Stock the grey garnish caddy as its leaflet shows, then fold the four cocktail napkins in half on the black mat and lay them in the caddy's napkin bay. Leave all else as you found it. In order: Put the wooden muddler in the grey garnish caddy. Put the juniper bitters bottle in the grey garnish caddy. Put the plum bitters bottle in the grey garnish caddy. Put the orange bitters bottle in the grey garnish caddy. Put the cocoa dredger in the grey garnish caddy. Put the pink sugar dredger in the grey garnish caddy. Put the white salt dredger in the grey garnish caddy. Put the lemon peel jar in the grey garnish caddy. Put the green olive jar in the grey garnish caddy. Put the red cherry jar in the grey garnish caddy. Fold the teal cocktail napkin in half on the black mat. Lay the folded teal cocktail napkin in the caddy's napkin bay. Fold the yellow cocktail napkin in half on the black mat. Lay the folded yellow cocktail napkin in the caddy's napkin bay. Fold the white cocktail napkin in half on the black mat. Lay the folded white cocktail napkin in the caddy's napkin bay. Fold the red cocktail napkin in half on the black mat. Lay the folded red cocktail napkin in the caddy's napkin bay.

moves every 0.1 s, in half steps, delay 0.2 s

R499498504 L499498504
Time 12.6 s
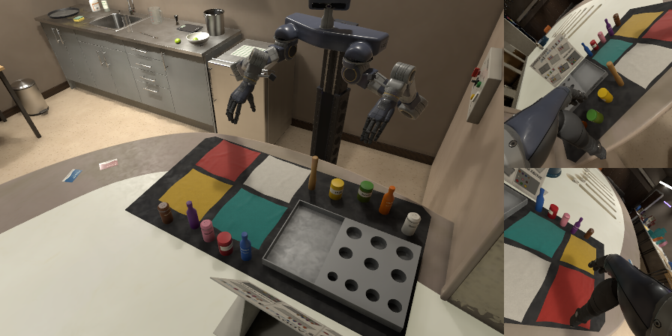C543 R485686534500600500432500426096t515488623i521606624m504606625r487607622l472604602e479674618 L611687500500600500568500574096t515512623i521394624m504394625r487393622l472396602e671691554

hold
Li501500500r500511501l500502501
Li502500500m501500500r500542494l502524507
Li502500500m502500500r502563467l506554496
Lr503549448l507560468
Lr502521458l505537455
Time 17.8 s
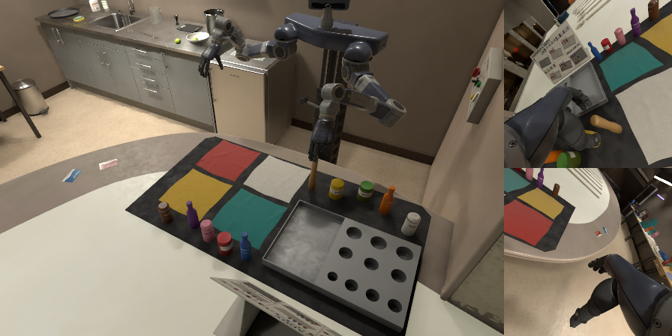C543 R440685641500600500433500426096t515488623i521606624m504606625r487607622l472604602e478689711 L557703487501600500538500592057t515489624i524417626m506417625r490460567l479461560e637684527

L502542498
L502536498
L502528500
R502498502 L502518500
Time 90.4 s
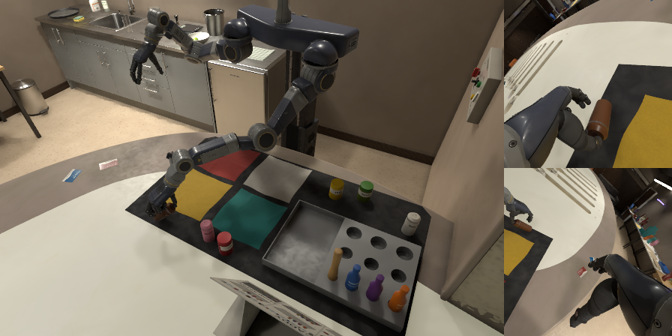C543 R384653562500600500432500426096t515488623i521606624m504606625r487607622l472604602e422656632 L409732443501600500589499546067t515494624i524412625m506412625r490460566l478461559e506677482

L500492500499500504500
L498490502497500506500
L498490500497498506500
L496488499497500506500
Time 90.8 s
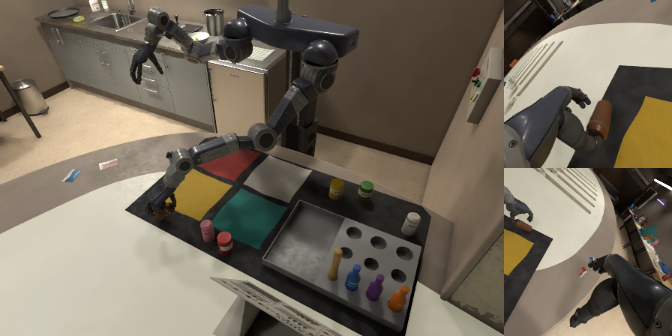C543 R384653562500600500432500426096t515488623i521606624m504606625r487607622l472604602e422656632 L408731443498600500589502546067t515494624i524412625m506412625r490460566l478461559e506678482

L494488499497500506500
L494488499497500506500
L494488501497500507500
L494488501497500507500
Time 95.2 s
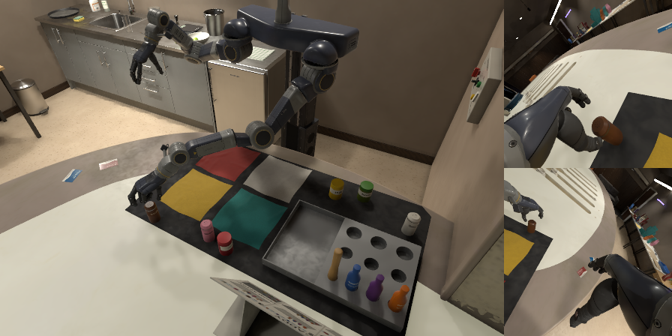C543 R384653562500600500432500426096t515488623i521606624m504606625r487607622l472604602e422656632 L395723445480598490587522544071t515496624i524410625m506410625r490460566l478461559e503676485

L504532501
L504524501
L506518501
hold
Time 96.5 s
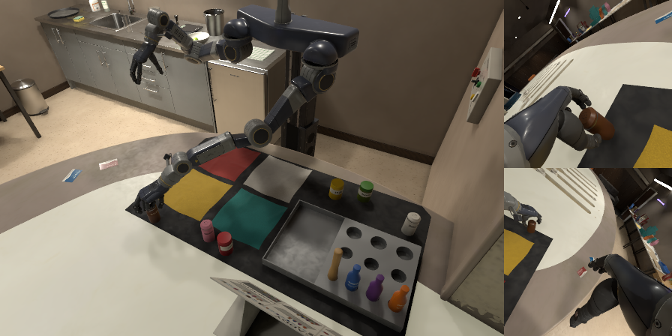C543 R384653562500600500432500426096t515488623i521606624m504606625r487607622l472604602e422656632 L395732445480597490587522544059t515490624i524417625m506416625r490460566l478461559e502675486

Lt500496500i500505500m500505500
Lt500496500i500505500m500505500
Lt500496500i500504500m500505500
Lt500501500i500504500m500505500
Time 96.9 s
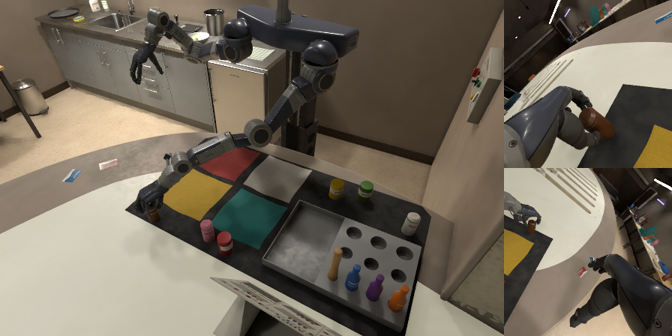C543 R384653562500600500432500426096t515488623i521606624m504606625r487607622l472604602e422656632 L395732445480597490587522544047t515485624i524424625m506422625r490460566l478461559e502675486

Li500504500m500505500
Li500504500m500505500
Li500499500m500505500
Lm500502500
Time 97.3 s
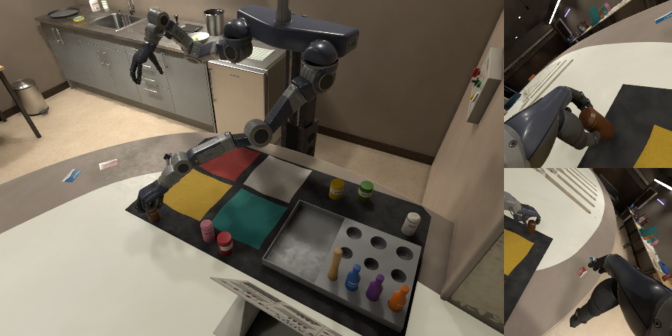C543 R384653562500600500432500426096t515488623i521606624m504606625r487607622l472604602e422656632 L395732445480597490587522544042t515486624i524428625m506429625r490460566l478461559e502675486

Lt500492499i500503499
Lt501485498i499507499m500504498r500500497l501500497
Lt501481497i499509499m500508497
Lr500500497
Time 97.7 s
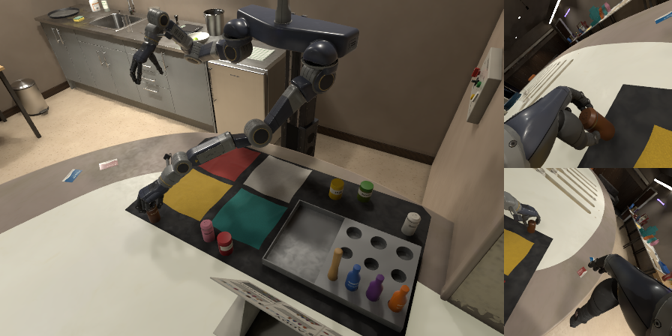C543 R384653562500600500432500426096t515488623i521606624m504606625r487607622l472604602e422656632 L395732445480597490587522544040t515485624i524429625m506430626r490460566l478461559e502675486

Lt501482497i499509498m500510497r500500497l501500498
Ll501499498
Lr500500497l500500498
Lm499509497r500499497l500500498
hold
L506490501r500499498l500499498
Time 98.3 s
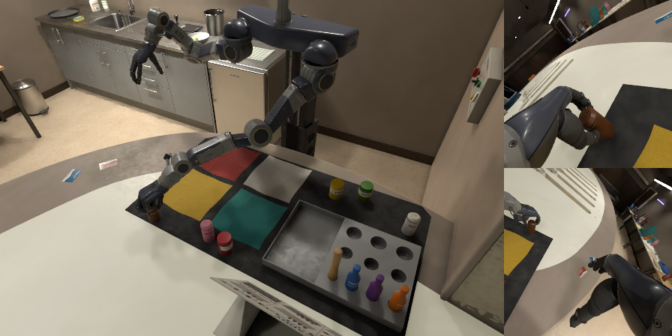C543 R384653562500600500432500426096t515488623i521606624m504606625r487607622l472604602e422656632 L395732445480598490587522544038t515484624i524430625m506431625r490460560l479460554e502675486

L508474501
L508452501
L509434504r500499498l500499499e513506484
L512418502e512500482
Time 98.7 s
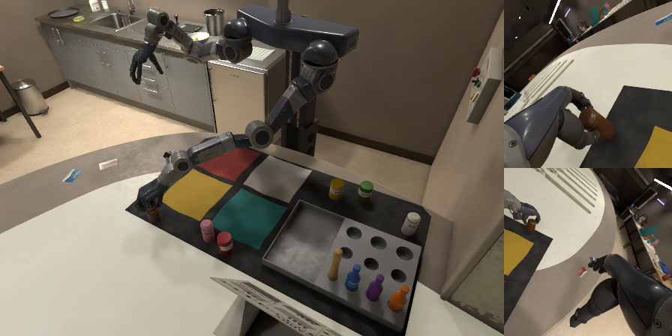C543 R384653562500600500432500426096t515488623i521606624m504606625r487607622l472604602e422656632 L396729445480598490587522544038t515484624i524430625m506431625r490459558l478459552e503676486

L514410503
L526410501r499498499
L546420494
L566442486500494500500
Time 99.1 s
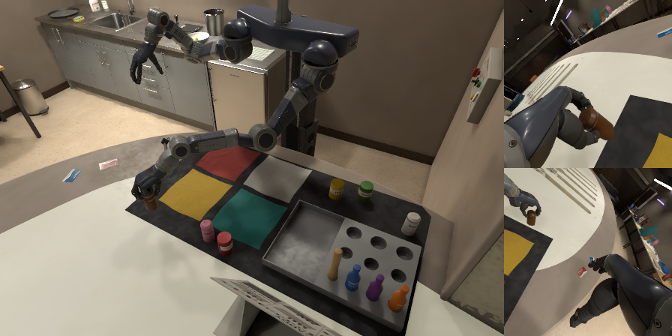C543 R384653562500600500432500426096t515488623i521606624m504606625r487607622l472604602e422656632 L398709445480597490587523544038t515484624i524430625m506431625r490458556l478459551e507678482

L581468481500486500500
L592488479500482500500
L596496477500484500500
L596500477500486498500
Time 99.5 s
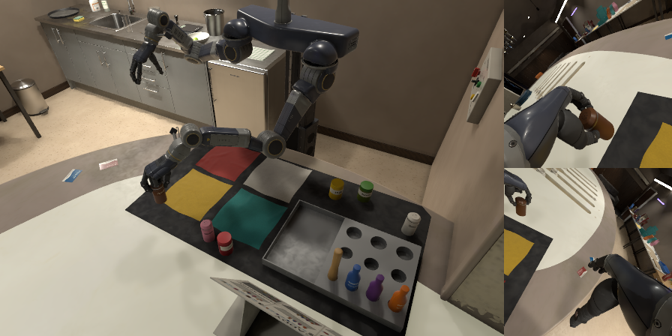C543 R384653562500600500432500426096t515488623i521606624m504606625r487607622l472604602e422656632 L412701442480597488584523549038t515484624i524430625m506431625r489457556l478458551e514684480

L596502477500486498500
L594500475500486500500
L594500475500486500500
L596502475500486498500
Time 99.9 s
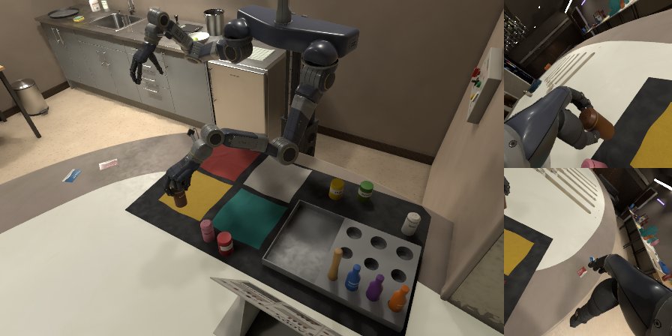C543 R384653562500600500432500426096t515488623i521606624m504606625r487607622l472604602e422656632 L435700436481597486577524559038t515484624i524430625m506431625r489457556l478458551e528696483

L596502475500484498500
L596500475500484500500
L596500475500486500500
L596500477502486498500
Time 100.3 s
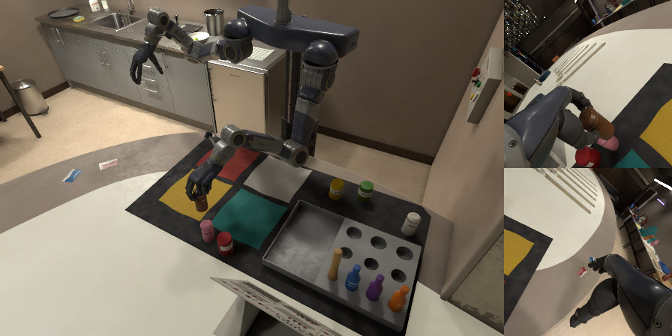C543 R384653562500600500432500426096t515488623i521606624m504606625r487607622l472604602e422656632 L455701431483597483570524567038t515484624i524430625m506431625r489457556l478458551e538702487

L594500477500486498500
L594500477500486500500
L594500475500486500500
L594500477500486498500
